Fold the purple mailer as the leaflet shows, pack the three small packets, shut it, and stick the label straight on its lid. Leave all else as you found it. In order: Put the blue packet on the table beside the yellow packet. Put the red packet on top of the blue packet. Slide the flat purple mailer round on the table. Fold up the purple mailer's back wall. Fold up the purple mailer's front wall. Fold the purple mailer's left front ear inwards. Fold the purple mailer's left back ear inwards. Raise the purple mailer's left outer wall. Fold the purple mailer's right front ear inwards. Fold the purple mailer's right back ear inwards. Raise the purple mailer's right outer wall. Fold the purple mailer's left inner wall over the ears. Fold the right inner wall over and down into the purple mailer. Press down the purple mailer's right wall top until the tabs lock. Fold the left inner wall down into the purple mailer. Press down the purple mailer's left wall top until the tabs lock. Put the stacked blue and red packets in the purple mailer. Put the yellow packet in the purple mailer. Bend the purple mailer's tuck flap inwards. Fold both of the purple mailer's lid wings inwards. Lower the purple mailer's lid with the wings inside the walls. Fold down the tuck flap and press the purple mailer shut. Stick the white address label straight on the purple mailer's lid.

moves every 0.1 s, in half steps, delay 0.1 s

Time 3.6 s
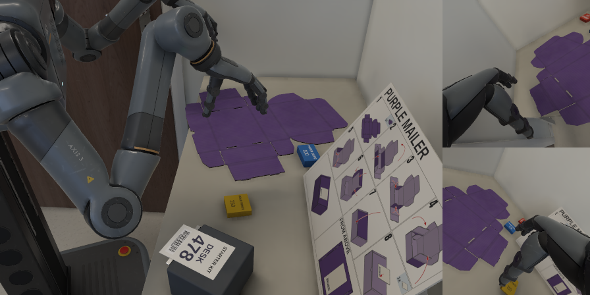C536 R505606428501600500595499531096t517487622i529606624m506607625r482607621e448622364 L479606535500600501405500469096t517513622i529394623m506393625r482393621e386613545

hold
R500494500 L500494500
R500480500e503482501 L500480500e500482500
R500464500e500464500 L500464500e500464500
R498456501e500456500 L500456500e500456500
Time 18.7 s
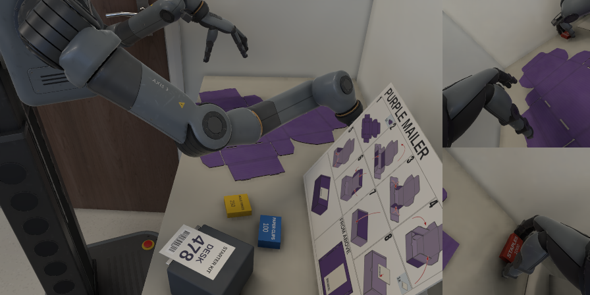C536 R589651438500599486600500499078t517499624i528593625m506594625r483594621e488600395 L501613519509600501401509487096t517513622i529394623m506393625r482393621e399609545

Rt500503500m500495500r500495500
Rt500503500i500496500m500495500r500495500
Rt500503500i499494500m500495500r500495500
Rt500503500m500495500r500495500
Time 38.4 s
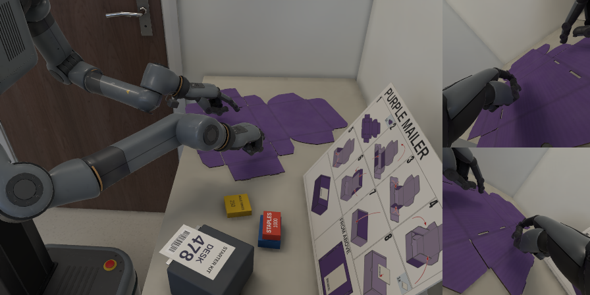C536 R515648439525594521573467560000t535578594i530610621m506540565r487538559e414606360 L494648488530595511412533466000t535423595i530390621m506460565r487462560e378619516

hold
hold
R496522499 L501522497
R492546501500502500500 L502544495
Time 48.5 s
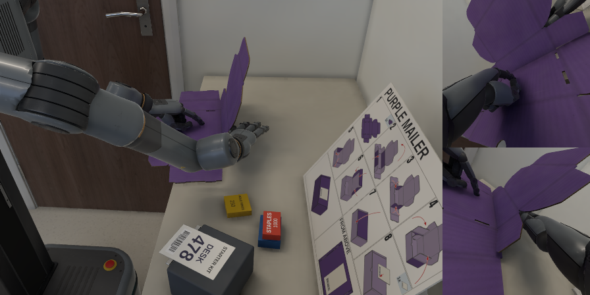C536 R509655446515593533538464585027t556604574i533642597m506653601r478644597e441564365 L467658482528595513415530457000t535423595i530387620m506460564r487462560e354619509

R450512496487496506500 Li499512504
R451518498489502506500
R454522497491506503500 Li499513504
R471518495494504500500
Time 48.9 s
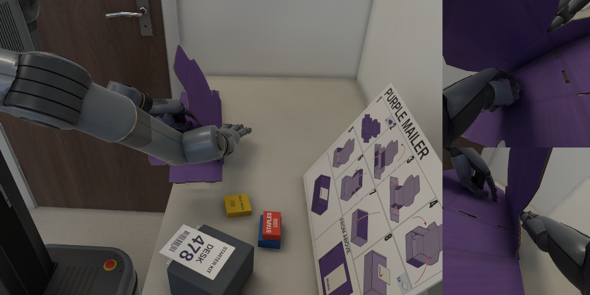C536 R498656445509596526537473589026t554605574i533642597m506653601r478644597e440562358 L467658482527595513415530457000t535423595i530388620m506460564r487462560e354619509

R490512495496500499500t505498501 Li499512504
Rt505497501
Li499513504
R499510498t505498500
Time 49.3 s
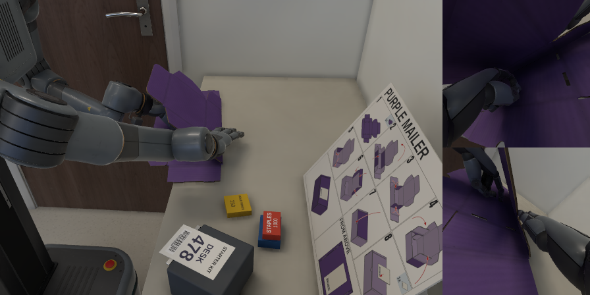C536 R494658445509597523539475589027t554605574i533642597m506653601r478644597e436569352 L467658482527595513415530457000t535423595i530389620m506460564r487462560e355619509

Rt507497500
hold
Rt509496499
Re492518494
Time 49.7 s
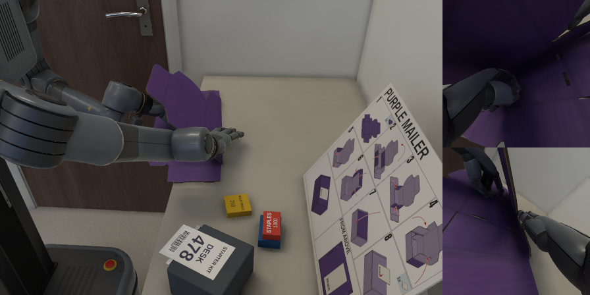C536 R494658444509597523539475589027t554604574i533642597m506653601r478644597e436569351 L467657482527595513415530457000t535423595i530389620m506460564r487462560e355619509

Li499513504
Rt510497499e481538487
Re471558484
R500510500t508498500e466566486
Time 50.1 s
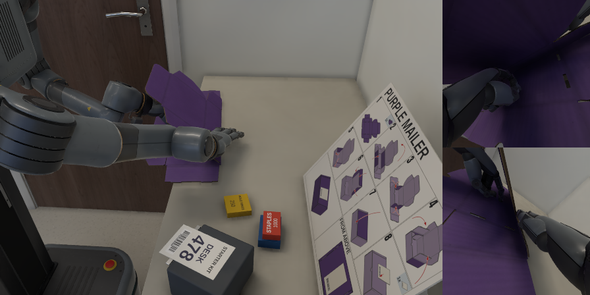C536 R494658444509597523539475589028t557603574i533642597m506653601r478644597e434573350 L467657482528595513415530457000t535423595i530390620m506460564r487462560e354618509

Rt507497500e463570491
Re459572497
R500510500t508496500e455572505
Ri500500501e453570512
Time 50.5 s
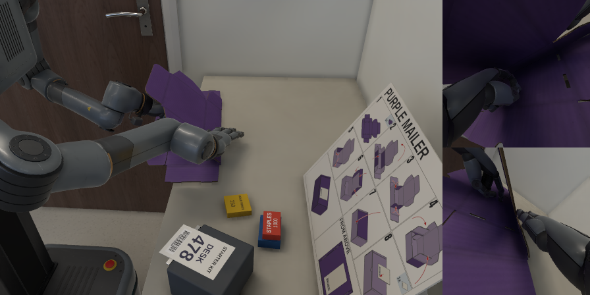C536 R494658445509597523539475589028t557604574i533642597m506653601r478644597e427587348 L467657482528595513415530457000t535423595i530390620m506460564r487462560e354619509

Rt507497500e452568521
R499510498497496499500t509496500i500501500e453566529 Li499512504
Rt507497500e451562536
Rt508496500e452558544
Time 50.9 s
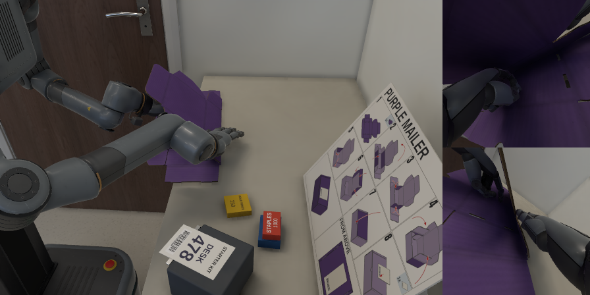C536 R494658445509597523539475589028t558603574i533643597m506653601r478644597e417601352 L467657482528595513415530457000t535423595i530390620m506460564r487462560e354619509

Ri500501498e457546542
Rt507497499 Li499512504
hold
Ri500501498
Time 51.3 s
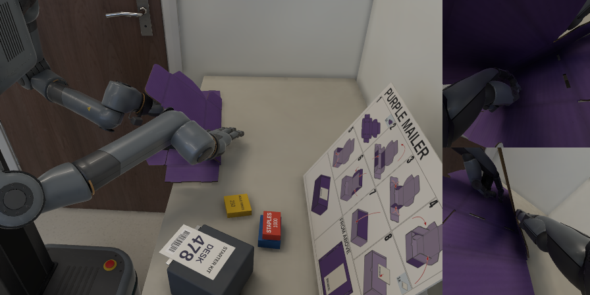C536 R494658445509597523539475589029t558603574i533642597m506653601r478644597e410610360 L467657482528595513415530457000t535423595i530390621m506460564r487462560e354619509

Rt505498500i500501498
R497510499t506498500i500501498
R516500499496502501500i500502497
R546484497492506503500t505498500
R566478496492508503500t505498500
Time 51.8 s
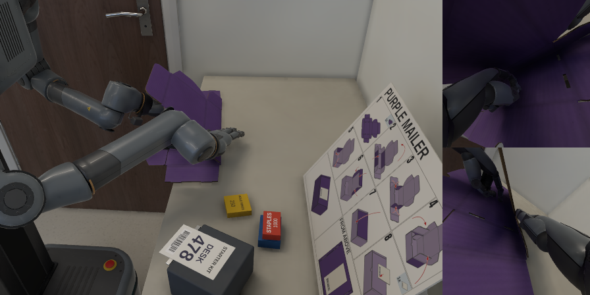C536 R495657444509597522540476589028t561602574i533640600m506653601r478644597e411609360 L467657482528595513415530457000t535423595i530390621m506460564r487462560e354619509

R575480496491508503500
R570474489491508503500t500500501
R562460479492508503500t495502500
R544468481494506502500t493503500
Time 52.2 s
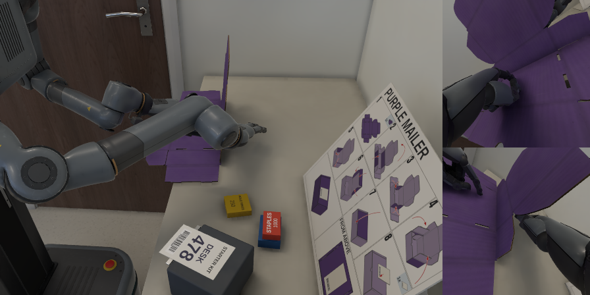C536 R510651442508599515546483587030t566600574i533640600m506653601r478644597e422601367 L467657482528595513415530457000t535423595i530390621m506460564r487462560e354619509

R522486490
Rt498501500
hold
Rt499500500
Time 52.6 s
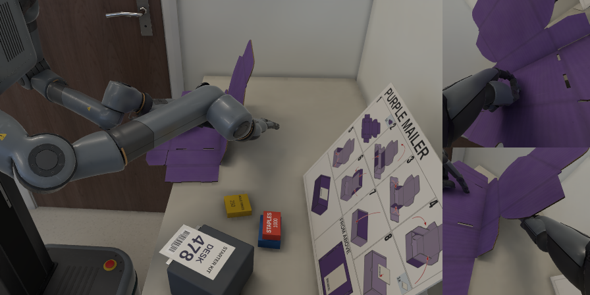C536 R515646440507599512548486587027t559603574i533640600m506653601r478644597e425597367 L467657482528595513415530457000t535423595i530390621m506460564r487462560e354619509

hold
hold
R504506501t499500500
hold
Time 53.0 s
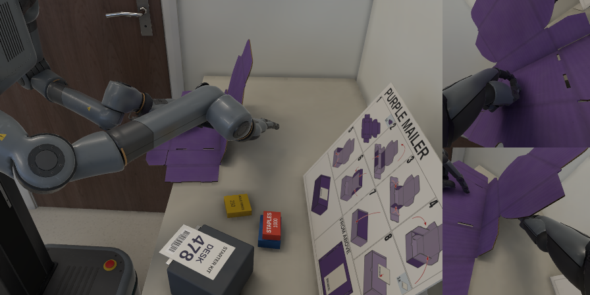C536 R515646440507599513548485587027t558603574i533640600m506653601r478644597e425598367 L467657482528595513415530457000t535423595i530390621m506460564r487462560e354619509

hold
R503504501t501500500i500501498
Rt499500501i500500499m500498502
Rt501495507i499491508m500474519r501490510
Rt497488514i498486512m500418519r505446524
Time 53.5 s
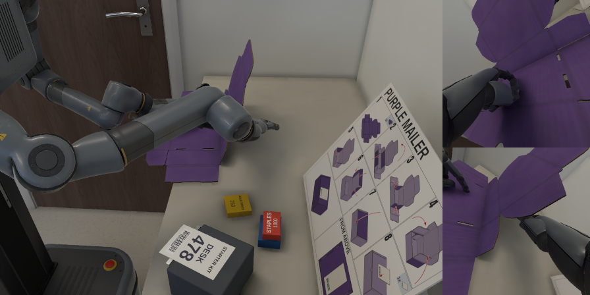C536 R515647440507599513548485587026t558603574i533639601m506653602r478644597e425598368 L467657482528595513415530457000t535423595i530390621m506460564r487462560e354619509

Rt489481517i498482513m500393480r509403501
Rt479480514i498484509m500419443r507408453
Rt484487508i499491505m500467445r504448443
Rt489494501
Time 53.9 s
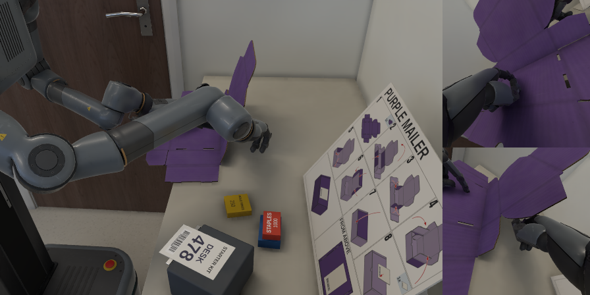C536 R515647440507599512548485587000t547586591i530616619m506544592r487548600e425598368 L467657482528595513415530457000t535423595i530390621m506460564r487462560e354619509

Rt497496501i500499500m500501493
Rt497497501r500501494
R493492479495502504500i500501499
R475474445488504508500i500502498 Li499512503
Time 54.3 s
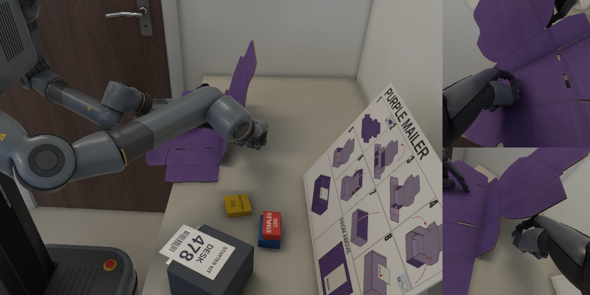C536 R515647440507599513548485587000t536578594i529608623m506540565r487537562e425598368 L467657482528595513415530457000t535423595i530390621m506460564r487462560e354619509

R455464418484510510500 L499520492498504511500
R443464407483514512500 L497520480498510511500i499511503
R443460414481514513500 L495520466497514510500
R451452424481512513500 L493518456499516509500
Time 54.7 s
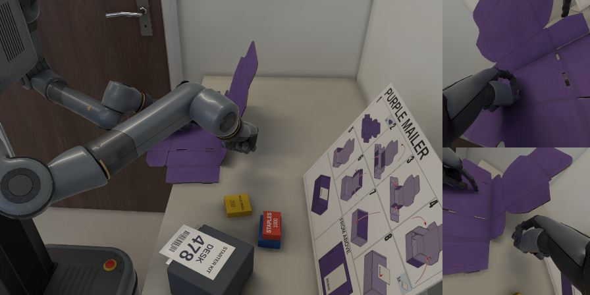C536 R505640424502600502555498584000t535578595i529607623m506541565r487538559e419600353 L467658480527595512414530459000t535423595i530389620m506460564r487462560e355619509

R466462431489508510500 L493518448499516509500
R486482433496502506500 L491518442499516509500i498515505
R496498434 L492516439499518509500e514504493
R498502433 L493516437499518509500e519506494
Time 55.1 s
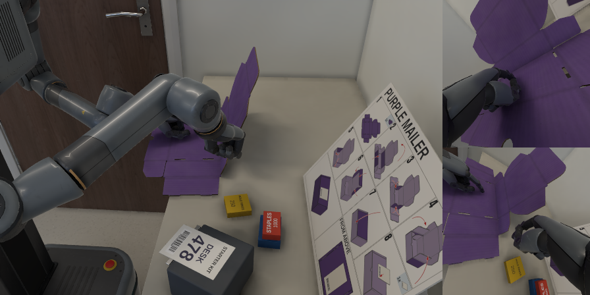C536 R497632408496600494559508580000t535578595i529606623m506541565r487538559e413599342 L466658470528595509410530468000t535423595i530387619m506460564r487462560e355620508

R496502434 L491516437499516509500i498516505e518508490
R497500436 L491518437499516509500i498516505
R498502439 L493516441499518509500i498517505
R500502443 L492516446501518508500
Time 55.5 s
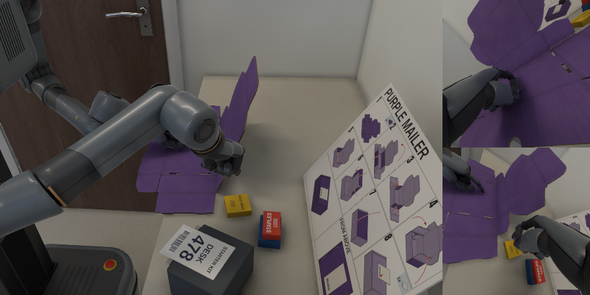C536 R496632393495600493559508580000t535578595i529606623m506541565r487538559e408597334 L465658457529596506407530478000t535423595i530388620m506460564r487462560e359621506

R500502449 L493518454501518508500i498517505
R498502458 L495518461499516509500
R499502471 L495518472499514509500
hold
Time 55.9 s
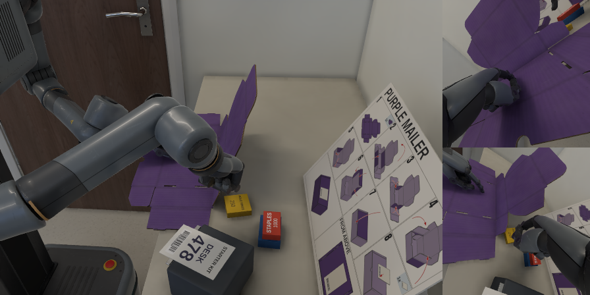C536 R495632382495600493559508580000t535578595i529606623m506541565r487538559e404596329 L464658447530595503405530488000t535423595i530390620m506460564r487462560e361622504

hold
hold
hold
hold
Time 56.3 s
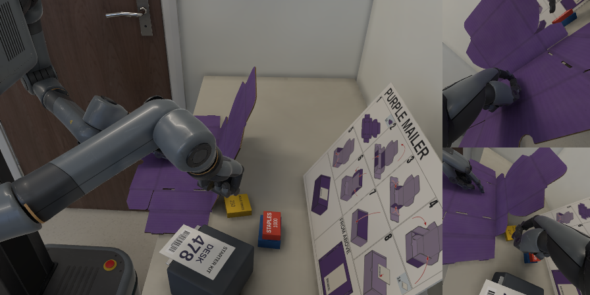C536 R495632380495600493559508580000t535578595i529606623m506541565r487538559e404596329 L464658446530595501405530490000t535423595i529390621m506460564r487462560e361622504

hold
R503500497
hold
hold
R496502499 L498514501503506509500
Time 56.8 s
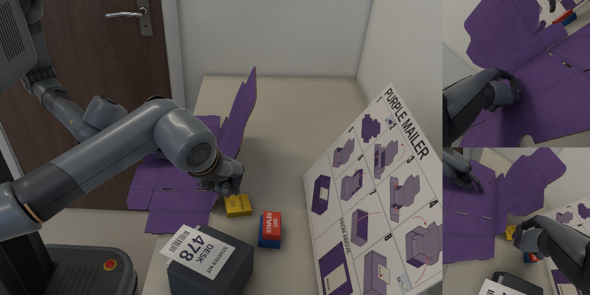C536 R495632380495600493559508580000t535578595i529606623m506541565r487538559e404596329 L464658446530595501405530490000t535423595i529390621m506460564r487462560e361622504

R462500500 L499492511503524509500
R428500506498496501500 L500468525501544510500e520474582
R423504528498488501500 L493460542503548516500i499511503e527460605
R440508552498484501500 L484462552503544520500i500499500e530448606
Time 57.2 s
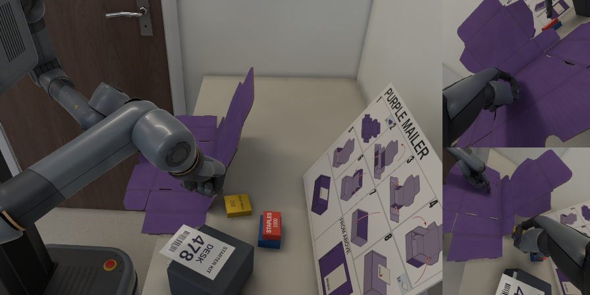C536 R485632381495600493557509581000t535578595i529606623m506541565r487538559e397597325 L464653449525597497404525512000t535423595i528404625m506460564r487462560e363619513

R465514577497480503500 L482476553503542516500i501491498
R483520592497480503500 L481492549503544508500i501490497
R492522596499480503500 L477500544499544503500i501491497
R494522593498480501500 L472502535497544499500i501493497
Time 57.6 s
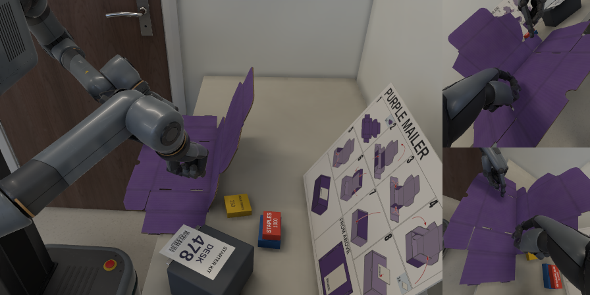C536 R478635398495599490545511589000t535578595i529606623m506541565r487538559e398600329 L460649460515599493412516544000t535423595i529396623m506460564r487462560e367605536

R502530586498480501500 L467506526494544494500
R515540575500480500500 L463512521490542491500
R519550555500480500500 L460516518488540489500i500499500
R516558535498482501500 L454518514486538490500
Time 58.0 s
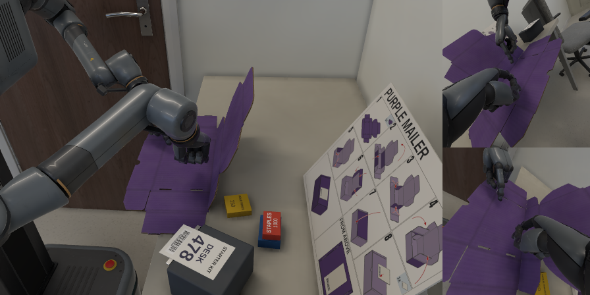C536 R479643417496599488530513594000t535578595i529606623m506541565r487538559e408602340 L452650466517597483432524569000t535423595i529390620m506460564r487462560e368586551

R508556518 L446520508483532487500
R501548508 L437524500478526484500
R496536499500500500500i500504498 L433532489475518483500
Ri501505497 L443544481474510486500
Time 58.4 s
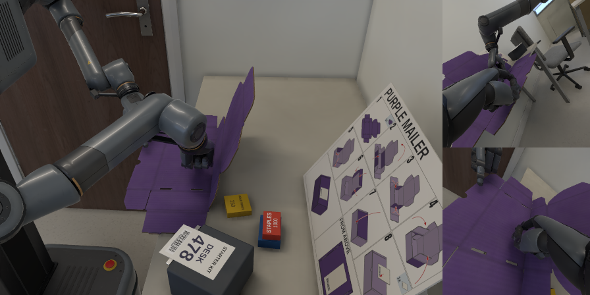C536 R481650420498599489524511596000t535577595i529606623m506541565r487538559e411603345 L439655466522591466453540578000t535423595i530390621m506460564r487462560e367574555

R498532501i501505497 L471562476472504486500
Ri501505496 L497576467474500486500
Ri501506495 L521572461474498486500
Ri501506495 L540558461474496486500
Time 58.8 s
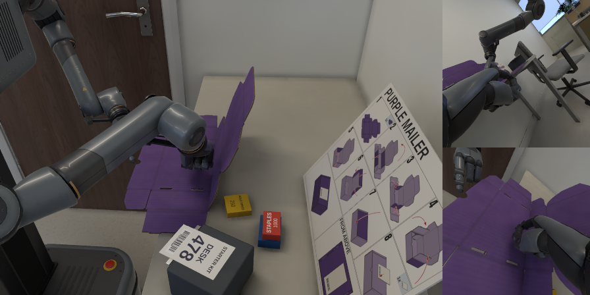C536 R481651421499600492524508597000t535577595i529608622m506541565r487538559e410604345 L434669459531580448461561569000t535423595i530390621m506460564r487462560e361587549

Ri501504495 L559534467474496486500
Ri501506496 L565510474477498487500
Ri500499500 L544482485485500493500
L507462496498500501500r500500499
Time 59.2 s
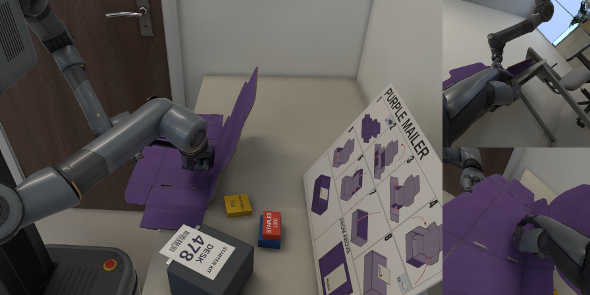C536 R482652421498600492525509597000t535577595i530616615m506541565r487538559e410604345 L445674452541564435467577555000t535423595i530390621m506460564r487462560e368603538

R494520494i499495504 L491448503514494510500
Ri499494505 L491438505525490517500
Ri499492505 L502436506527488518500
Ri499491505 L510440505527488518500
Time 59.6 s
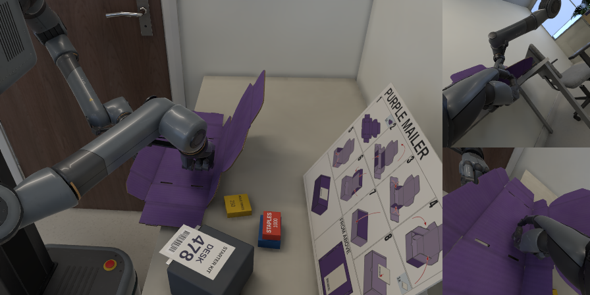C536 R482652421498600492525508597000t535577595i530618616m506541565r487538559e410604345 L443663452538574444458567561000t535423595i530390621m506460564r487463559e362597542

Ri499488505 L514454504525490517500
Ri499488505 L516468503520494514500r500500501
R495522498i499487506 L520474502515494514500
Ri499486506 L521476499515494514500i500497499
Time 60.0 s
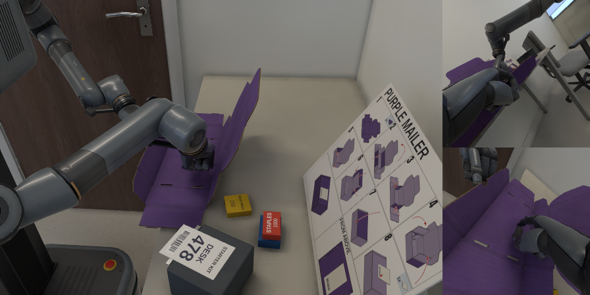C536 R482652421498600492525508597000t535577595i530617617m506541565r487538559e410604345 L445654453532586460447551568000t535423595i529393622m506460564r487463559e356593544

L522478501515494514500
L524482502515494514500
Ri499487506 L527482499515496512500i501494498
Ri499486506 L529484499515496514500
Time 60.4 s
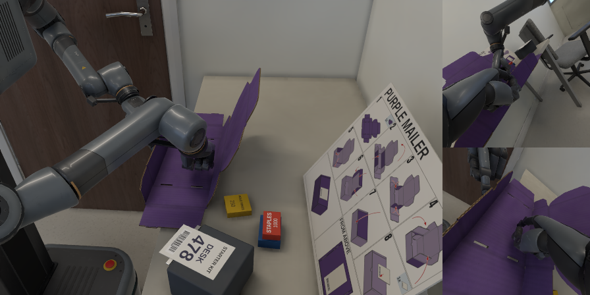C536 R482652421498600492525508597000t535577595i530616618m506541565r487538559e410604345 L448649453524593472440537571000t535423595i529394622m506460564r487463559e361593545

Ri498485506 L537486498519496519500i501493497
Ri499486505 L546488499522496522500i501492497
L548498498522498520500i501491497
Ri498485505 L546510497518498515500i501491496
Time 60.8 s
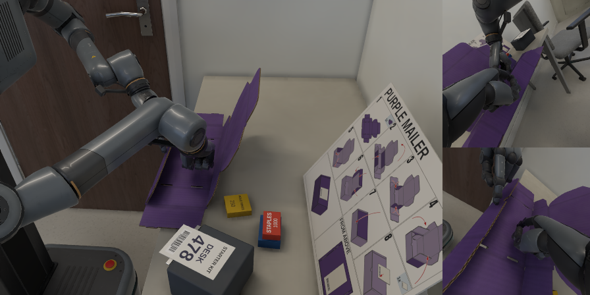C536 R482651421498600492525508596000t535577595i530615619m506541565r487538559e410604345 L455646453512598487436517575000t535423595i529392621m506460564r487463559e375593546

Ri498484506 L538524500510498509500
Ri498483506 L532532502
L527534506
L523528505506494504500
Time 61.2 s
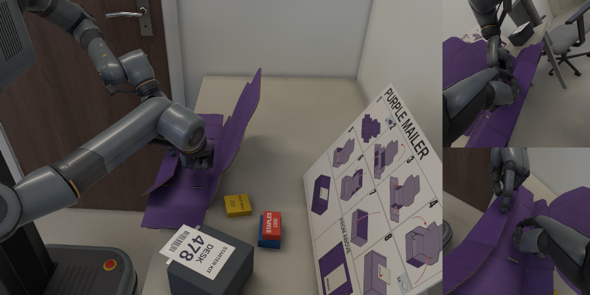C536 R482651421499600492526508596000t535577595i530613620m506541565r487538559e410604346 L459648452508599490437513576000t535423595i530390620m506460564r487463559e385594545

Li501493498
hold
Li501494498
Ri498484504
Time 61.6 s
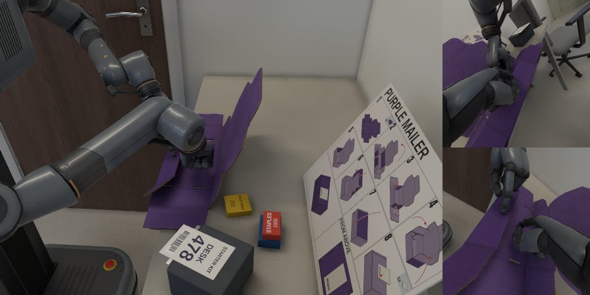C536 R482651422499600492526508596000t535577595i530612620m506541565r487538559e410604345 L459648452509599489437514577000t535423595i530390621m506460564r487463559e385594545

Le505522484
Le490540470
Ri498482504 Le473558457
L516520505i500497499e464564445
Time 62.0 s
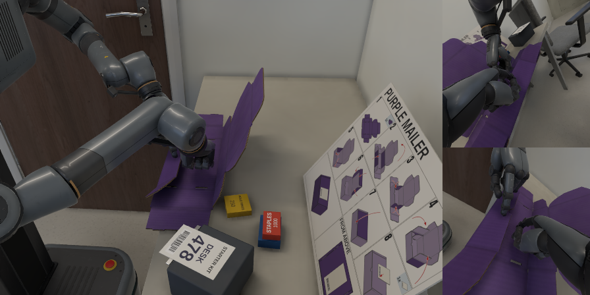C536 R482651421499600492526508596000t535577595i530610620m506541565r487538559e410604345 L460648452508599489437514577000t535423595i530387619m506460564r487463559e383597543

Le464564436
Ri498484504 Li500499500e462562431
R495530491i499485504 L515518506508492506500i500501500e464560426
Li500501501e466556419
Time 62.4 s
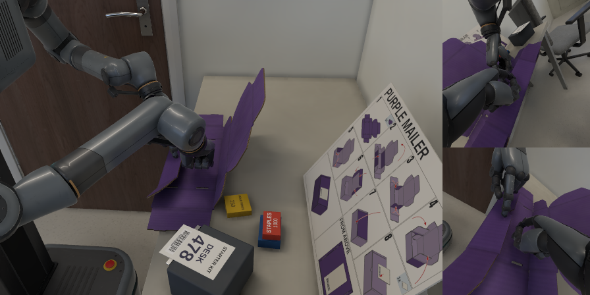C536 R482651422499600492526508596000t535577595i529608621m506541565r487538559e410604345 L460649452508599490437513577000t535423595i530385619m506460564r487463559e374608532

Ri499486504 L515518507i500502501e468550414
Ri498485504 Li500503501e473544408
Li500502501e475540403
R496530493i499486504 Li500504502e480532399
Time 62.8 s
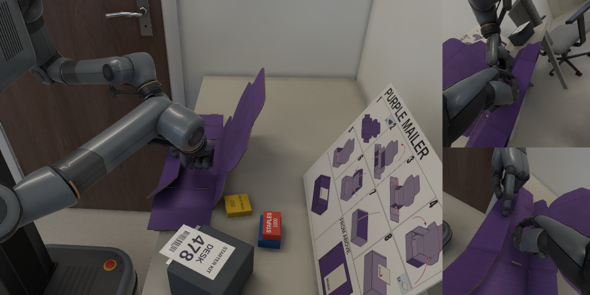C536 R482651421499600492526508596000t535577595i529608621m506541565r487538559e410604345 L460649452508599490437513577000t535423595i530385619m506460564r487463559e365618516

L515518507i499505502e489522419
Li499507503e500510456
Ri499487504
hold
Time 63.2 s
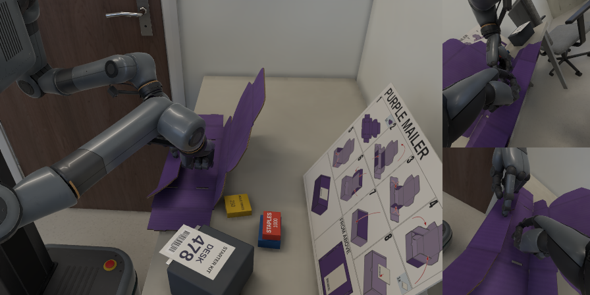C536 R482651421499600492526508596000t535577595i529609621m506541565r487538559e410604345 L460648452508599490438513577000t535423595i530386619m506460564r487463559e361622502

Li499507502
Ri499488503 Li499508503
L499508511501494502500
L478492516494500496500i499509503
Ri499489503 L460488512494502496500
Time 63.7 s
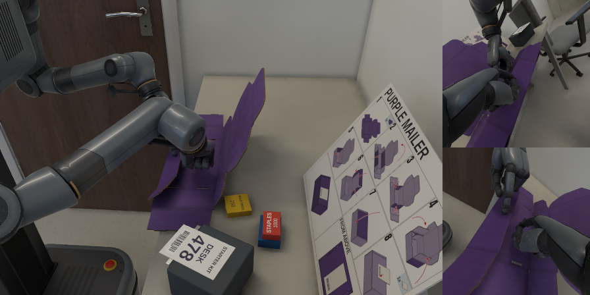C536 R482651422499600493525507597000t535577595i529608621m506541565r487538559e410604345 L459648453510599488438515577000t535423595i529390621m506460564r487463559e359622502

L447492505
R492530490i499491503 L448504501
L452518502i500497499e443478494
Ri499491503 L458522525498508501500i500495499e453472516
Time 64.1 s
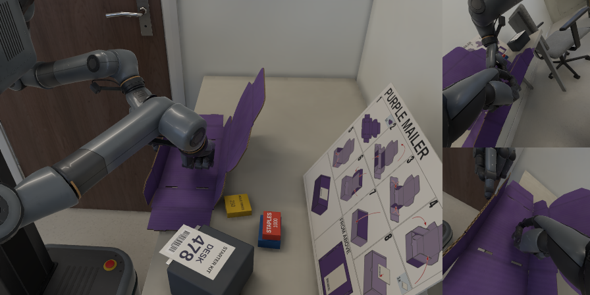C536 R482651421499600493525507597000t535577595i529608621m506541565r487538559e410604345 L447646455512598487439518577000t535423595i529395622m506460564r487463559e347617505

L464516557496518499500e466466550
Ri499490503 L480512577496524499500i500497499e489468567
L499512585496524499500e512476568
Ri499491502 L515512588496524499500e529484560
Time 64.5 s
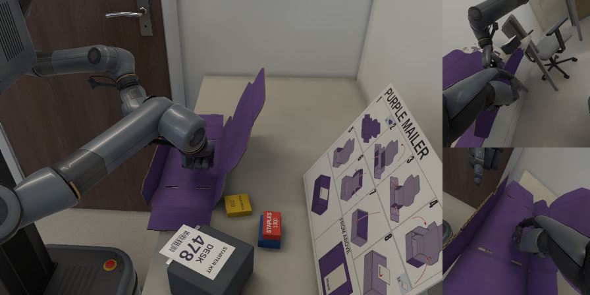C536 R482651421499600493525507597000t535577595i529609621m506541565r487538559e410604345 L440649467510598483451520585000t535423595i529390621m506460564r487463559e339610513

L523510587493524498500e539490552
L527510586493526498500e545492546
L527510584496526499500e549496538
L518506559497516499500e536498526
